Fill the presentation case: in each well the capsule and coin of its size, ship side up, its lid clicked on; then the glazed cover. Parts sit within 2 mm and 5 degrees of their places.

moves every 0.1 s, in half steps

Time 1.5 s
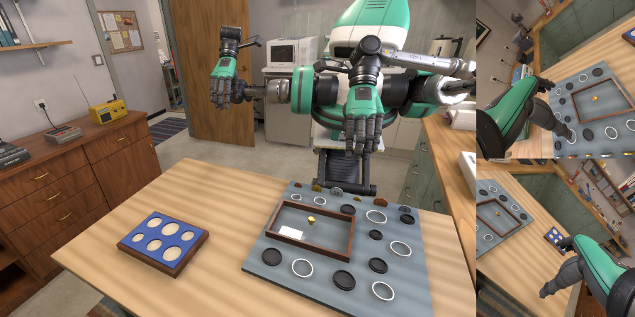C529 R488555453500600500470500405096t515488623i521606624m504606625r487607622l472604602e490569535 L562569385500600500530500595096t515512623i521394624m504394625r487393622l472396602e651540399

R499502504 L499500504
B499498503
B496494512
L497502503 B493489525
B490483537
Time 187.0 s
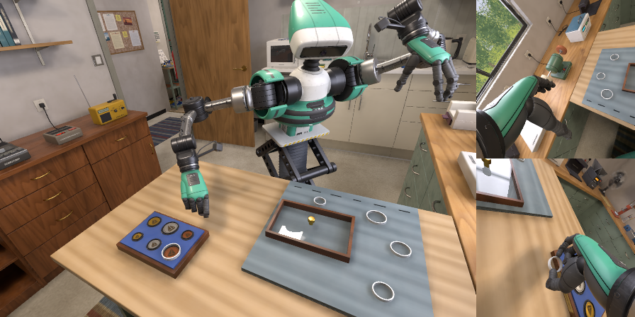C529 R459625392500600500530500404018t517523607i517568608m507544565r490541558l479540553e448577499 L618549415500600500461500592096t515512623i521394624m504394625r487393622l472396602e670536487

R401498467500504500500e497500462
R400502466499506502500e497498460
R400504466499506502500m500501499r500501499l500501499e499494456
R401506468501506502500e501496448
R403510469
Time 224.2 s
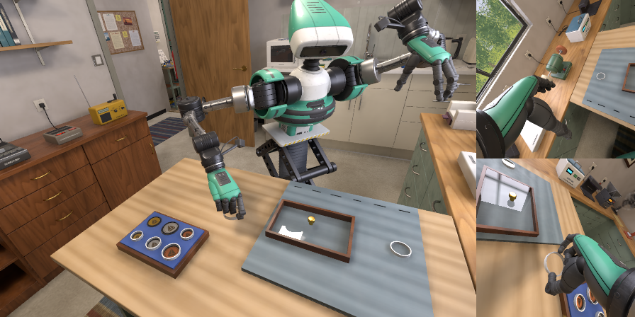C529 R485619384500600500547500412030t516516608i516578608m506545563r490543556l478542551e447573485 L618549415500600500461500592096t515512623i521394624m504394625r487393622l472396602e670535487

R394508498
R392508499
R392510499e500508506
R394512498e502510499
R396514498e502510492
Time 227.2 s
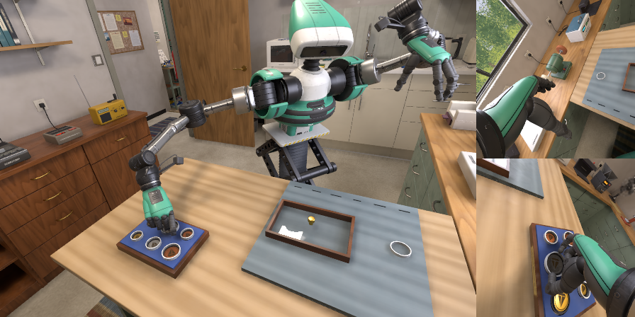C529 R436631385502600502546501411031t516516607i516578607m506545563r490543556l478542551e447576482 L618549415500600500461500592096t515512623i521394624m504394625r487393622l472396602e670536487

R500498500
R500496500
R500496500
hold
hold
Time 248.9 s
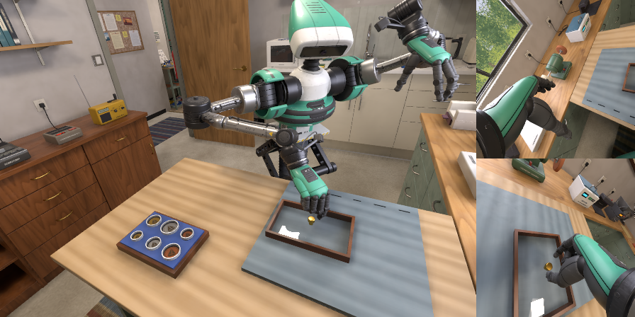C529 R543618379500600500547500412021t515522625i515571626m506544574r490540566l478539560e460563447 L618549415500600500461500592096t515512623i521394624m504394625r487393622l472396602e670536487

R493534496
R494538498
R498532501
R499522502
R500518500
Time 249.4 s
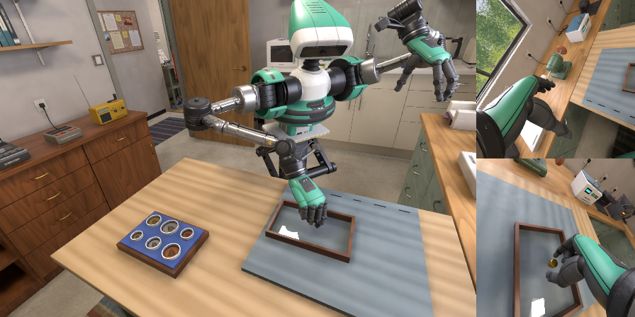C529 R542625378500600500547500411021t515522625i515571626m506544574r490540566l478539560e460564447 L618549415500600500461500592096t515512623i521394624m504394625r487393622l472396602e670536487

R500512500
hold
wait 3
Rt500506500i500493500
hold
Rt500506500i500492500
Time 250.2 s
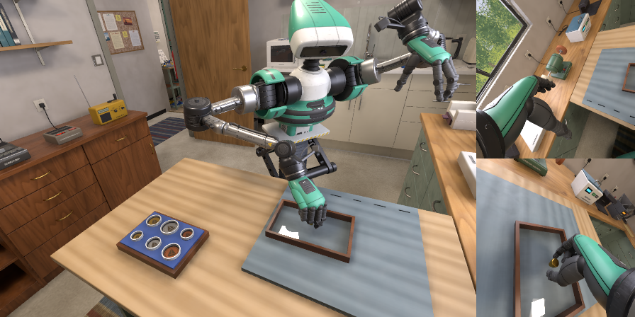C529 R542626378500600500547500411014t515526625i515567626m506544574r490540566l478539560e460564446 L618549415500600500461500592096t515512623i521394624m504394625r487393622l472396602e670536487

Rt500505500i500492500
Rt500505500i501492500
Rt500505500i501496499
Rt500502499i501494498
Rt501507498i502490497m500500499r500500499l501500499
Rt501512496i502485495m500500497r500500497l501500497
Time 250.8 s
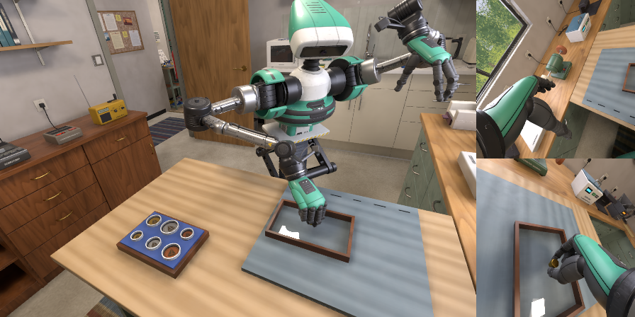C529 R542627378500600500546500411006t515530625i516560626m506544574r490540566l479539559e460564446 L618549415500600500461500592096t515512623i521394624m504394625r487393622l472396602e670536487

Rt502516495i503483494
R500490500m500500497r500500497l501500497
R500472500i502485495m500500497r500500497l501500497
R487456500t501514496m500500497
R465446500m500500497r500500497l500500498
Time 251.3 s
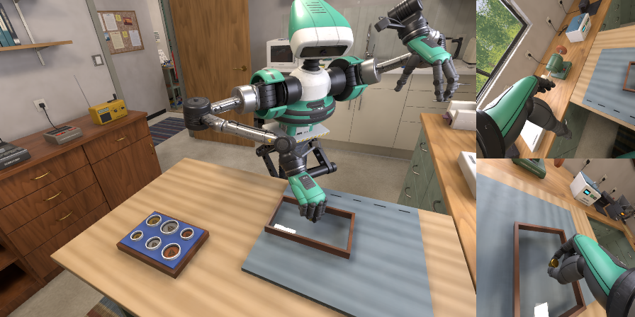C529 R541622378500600500547500411005t515531624i516558626m506544569r490540561l479539555e459564448 L618549414500600500461500592096t515512623i521394624m504394625r487393622l472396602e670536487

R438452498
R411468497t501515495m500500497r500501497l500501498
R395484496
R390490497m500500497e473522569
R392494497m500500497r499501499l500501499e476524566
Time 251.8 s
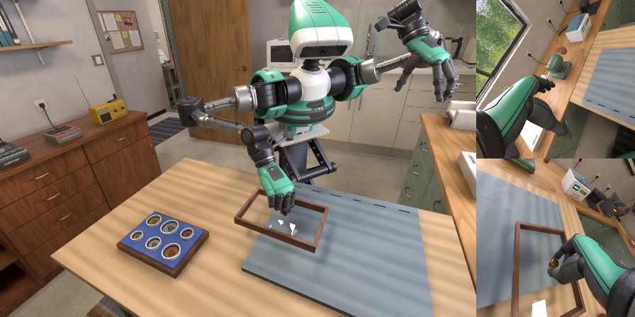C529 R518614378500600500547500412005t515531624i516558626m506544565r490540558l479540552e451567464 L618549415500600500461500592096t515512623i521394624m504394625r487393622l472396602e670536487

R392496497e483522558
R392496497e487518550
R390498497m500501499r500501499l500501499e491516543
R390500497499502502500e494512536
R392500497e496508526
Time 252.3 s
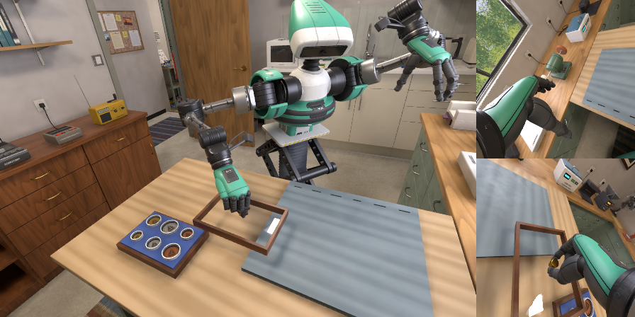C529 R488613377500600500546499411005t515531624i516558626m507545563r490542556l478542551e448572477 L618549415500600500461500592096t515512623i521394624m504394625r487393622l472396602e670536487

R392502497e498510520
R390500497e500512515
R390504497
R392506497
R392508497
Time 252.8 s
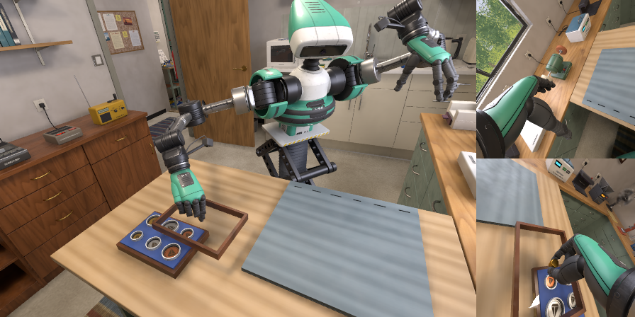C529 R459614377501600500546499411006t515531624i516558626m507545563r490542556l478542551e447574480 L618549415500600500461500592096t515512623i521394624m504394625r487393622l472396602e670535487

R394510498
R401512498501502502500
R413514497e505500476
R434516499
R454518499
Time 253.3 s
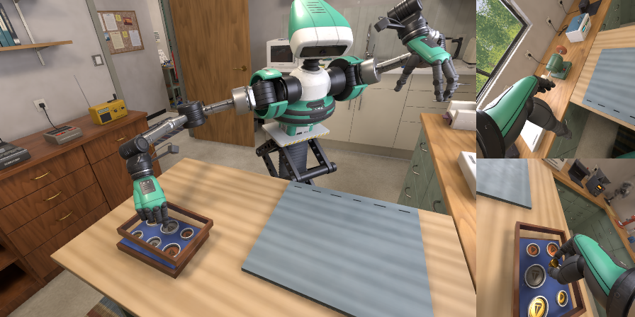C529 R436617377501600500546500411006t515531624i516558626m507545563r490542556l478542551e448574475 L618549415500600500461500592096t515512623i521394624m504394625r487393622l472396602e671536487

R475514499
R490508499
R498502501
hold
hold
hold
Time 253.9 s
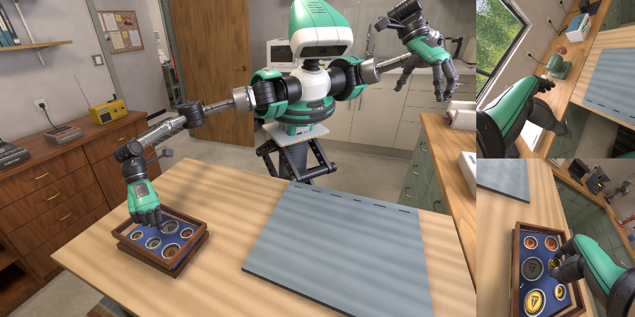C529 R432619377500600500546500411006t515531624i516558626m507545563r490542556l478542551e448573474 L618549415500600500461500592096t515512623i521394624m504394625r487393622l472396602e670535487

hold
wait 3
R508508502496496499500
R513516504494494500500
R511516505496496501500
R505512504498498499500
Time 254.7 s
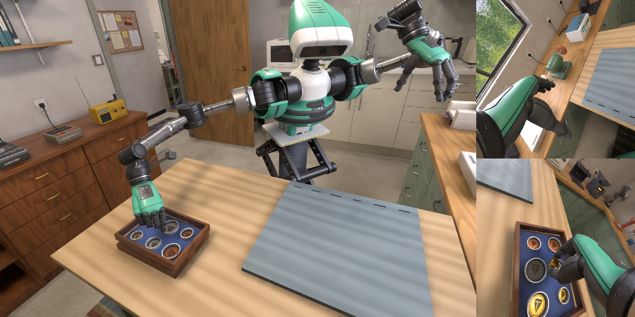C529 R433621377500600497548498412006t515531624i516558626m507545563r490542556l478542551e448575476 L618549415500600500461500592096t515512623i521394624m504394625r487393622l472396602e670535487

R500506500
R496504499
R494502498
R490500497
R490500497
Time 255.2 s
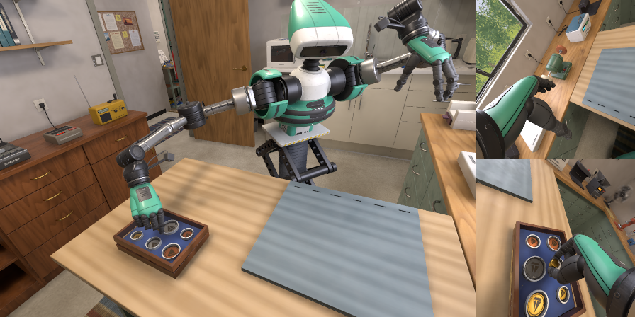C529 R432622376500600497548497412006t515531624i516558626m507545563r490542556l478542551e448575475 L618549415500600500461500592096t515512623i521394624m504394625r487393622l472396602e670535487

R492502498
R494502498
R496502499501500498500
R498504499501500496500
R500506500501500496500
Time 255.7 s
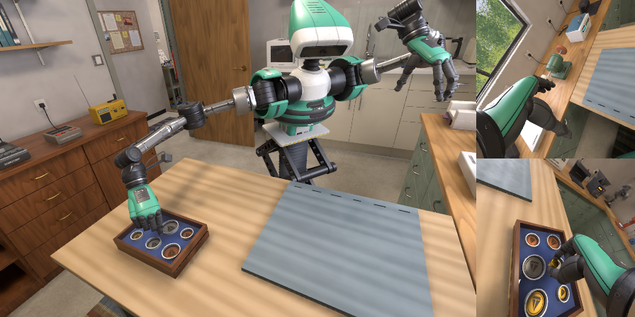C529 R431623376502600498548497413006t516531624i516558626m507545563r490542556l478542551e448574473 L618549415500600500461500592096t515512623i521394624m504394625r487393622l472396602e670535487

R502506501503500497500
R502506501503500497500
R502504501
R502502501
R502502501
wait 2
Rt500507498i501493498r500501500
Rt501500500i500499500r500500499
Rt500499500i500501500r500499500
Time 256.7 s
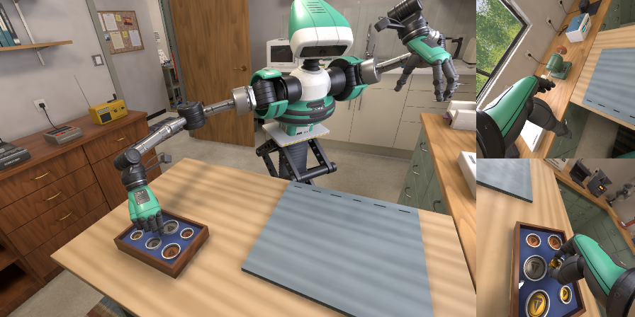C529 R432624376504600499548497413008t515529624i516559626m507545563r490542556l478542551e449574472 L618549415500600500461500592096t515512623i521394624m504394625r487393622l472396602e670535487

Rt500499500i500502500r500499500
R499502502t500499500i500502500
R499498502t500498500i499503500r500501500
R500482500t500492500i499511499m500499504r500499502l500499503
R502462501t500488500i500517498r500499506
R503442503t500492500i500512499m500499508r500499504l501498506
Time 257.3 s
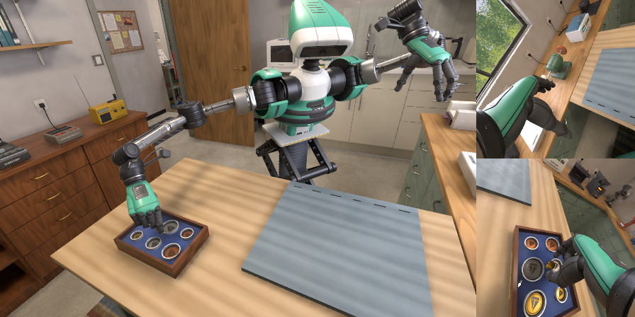C529 R432618377504600499548497413024t515520624i515574625m507544566r490540560l478541554e449573473 L618549415500600500461500592096t515512623i521394624m504394625r487393622l472396602e670535487

R506428508t500498500i500504500r500500503
R516422517m500500506r500501504l500500503
R527426527t500501500l500500502e497510524
R532442534m500500502r500500502l500500502e497514532
R533458535r500500502
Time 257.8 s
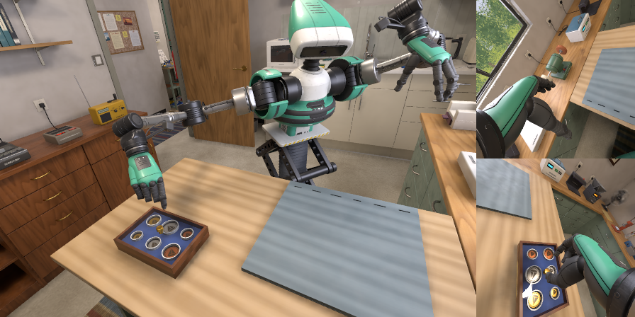C529 R438600383504600499548497412025t515519624i515575625m507544573r490541564l478540559e448574478 L618549415500600500461500592096t515512623i521394624m504394625r487393622l472396602e670536487

R530474532501500498500m500500501
R524486524r500499501
R512496514
R507500506
hold
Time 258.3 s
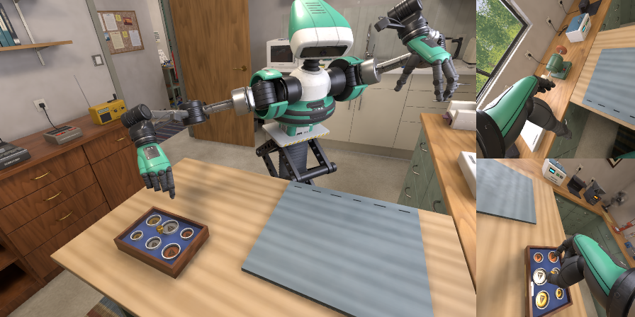C529 R442597387504600499548497412025t515519624i515575625m507544574r490540566l478540559e447576484 L618549415500600500461500592096t515512623i521394624m504394625r487393622l472396602e670536487

hold
hold
hold
hold
hold
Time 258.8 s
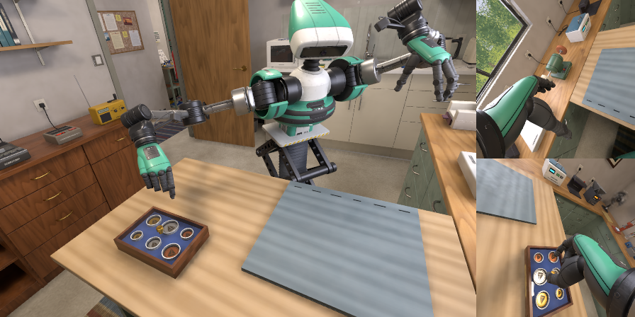C529 R442597387504600499548497413025t515519624i515575625m507544574r490540566l478540559e447576484 L618549415500600500461500592096t515512623i521394624m504394625r487393622l472396602e670536487

hold
hold
hold
hold
hold
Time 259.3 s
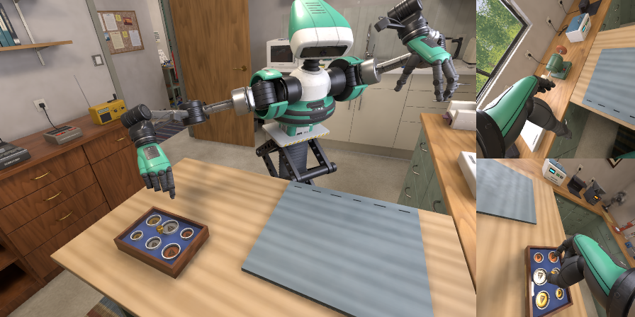C529 R442597387504600499548497413025t515519624i515575625m507544574r490540566l478540559e447576484 L618549415500600500461500592096t515512623i521394624m504394625r487393622l472396602e670536487

done
